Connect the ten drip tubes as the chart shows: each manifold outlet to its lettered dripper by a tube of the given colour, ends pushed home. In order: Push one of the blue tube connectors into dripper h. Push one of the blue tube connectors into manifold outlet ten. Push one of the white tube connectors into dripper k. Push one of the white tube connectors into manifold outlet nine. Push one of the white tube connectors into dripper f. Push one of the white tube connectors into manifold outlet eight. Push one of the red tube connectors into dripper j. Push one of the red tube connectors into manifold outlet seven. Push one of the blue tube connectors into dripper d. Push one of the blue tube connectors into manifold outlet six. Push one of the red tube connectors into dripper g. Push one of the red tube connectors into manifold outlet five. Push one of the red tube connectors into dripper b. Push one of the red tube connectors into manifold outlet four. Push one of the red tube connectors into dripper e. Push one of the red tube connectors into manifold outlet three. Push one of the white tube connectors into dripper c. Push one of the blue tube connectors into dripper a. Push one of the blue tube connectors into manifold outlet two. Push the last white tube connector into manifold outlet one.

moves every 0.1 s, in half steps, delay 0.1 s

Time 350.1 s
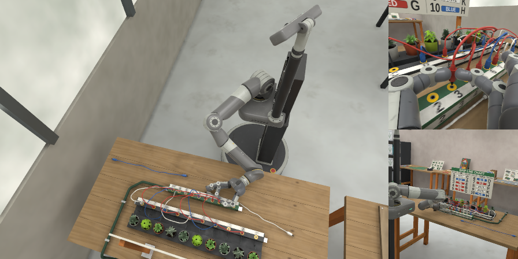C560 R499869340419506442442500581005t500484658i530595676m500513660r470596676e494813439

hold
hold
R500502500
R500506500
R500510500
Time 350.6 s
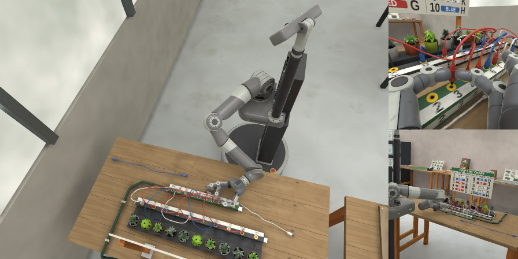C560 R499869340419506442442500581005t500484658i530595676m500513660r470596676e494813439

R500510500
R500512500
R500512500
hold
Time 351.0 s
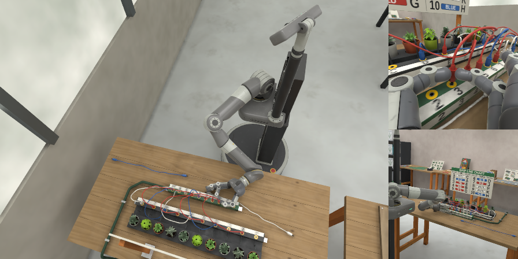C560 R499871340419506442442500581005t500484658i530595676m500513660r470596676e495814439

hold
hold
R500506502
R500512502
R500516502
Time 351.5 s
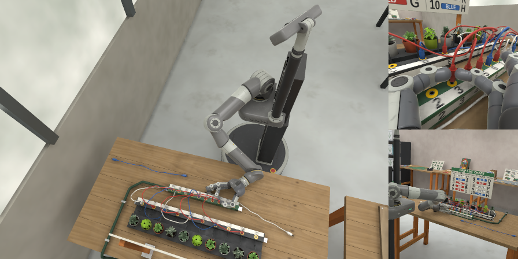C560 R499872340419506442442500581005t500484658i530595676m500513660r470596676e495815439

R500516502
R500520502
R500522502
R498526502
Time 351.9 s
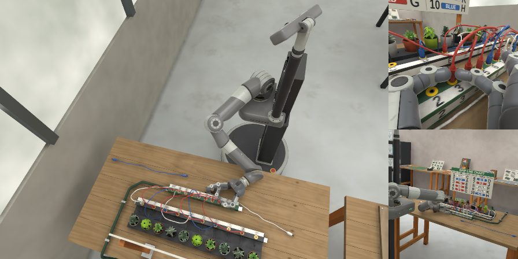C560 R499873340419505442442500581005t500484658i530595676m500513660r470596676e496816438

R498526500
R498524502
hold
hold
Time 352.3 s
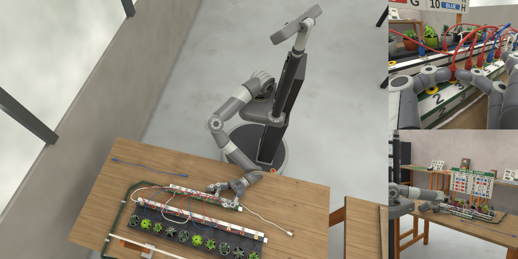C560 R499874340419505442442500581005t500484658i530595676m500513660r470596676e496817438

hold
R498512502t500508495m500486492
R498502502t500500501m500499500
R498500502t500498500m500501500
R498500500t500497500m500503500
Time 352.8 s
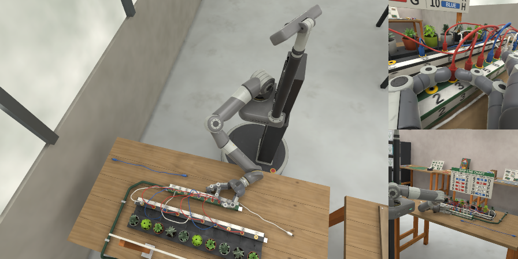C560 R499874340419506442442500581006t500484658i530595676m500513661r470596676e495816439

Rt500496500m500504500
Rt500492500i500508496m500509500r500508496
Rt500492500i500519490m500507500r500516491
Rt500496500i500520488m500504500r500517490
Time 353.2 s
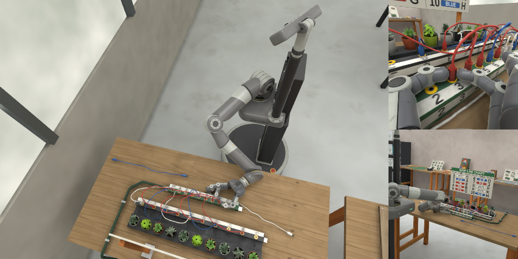C560 R499874340419506442442500581018t500478658i530599674m500519660r470600674e495816439

Rt500499500i500516489r500516489
R506498504t500501500i500510492r500512491
R512492508i500509493r500509493
R519480515i500506495r500506496
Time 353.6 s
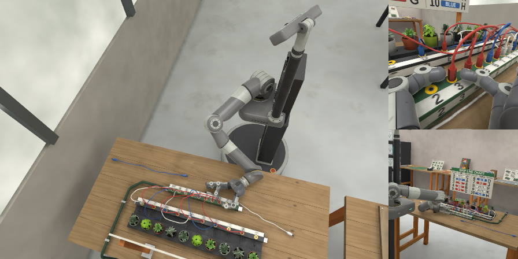C560 R499874340419506442442500581023t500475658i530618662m500521661r470617663e495816439

R527466521r500504497e492500510
R533452531r500502498e487502518
R533440541i500501499e481508529
R530438545r500504496e479510533
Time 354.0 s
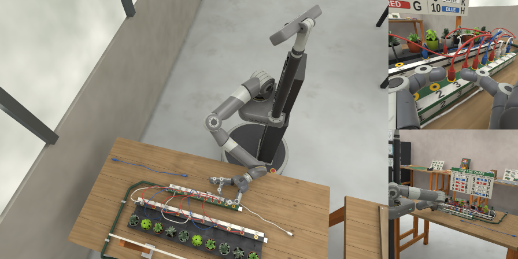C560 R506865346419507442441500581022t500476658i530624657m500521661r470621660e492817443

R524442543r500505496
R515458533
R509474524r500504496
R502486514r500501499
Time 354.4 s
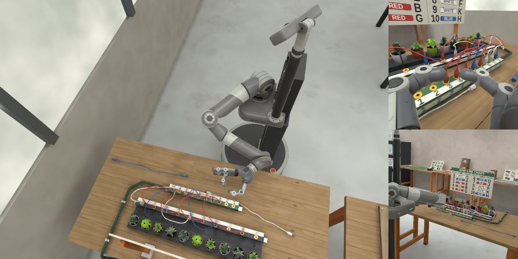C560 R510855354419507441441500581022t500476658i530625657m500521661r470623658e489819448

hold
hold
hold
B499500500
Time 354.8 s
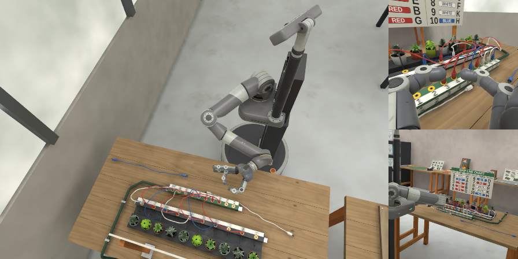C560 R510853356419506442442500581022t500476658i530625657m500521661r470625657e489820450

B491500500
R502500500 B477500500
B462500500
B451500500
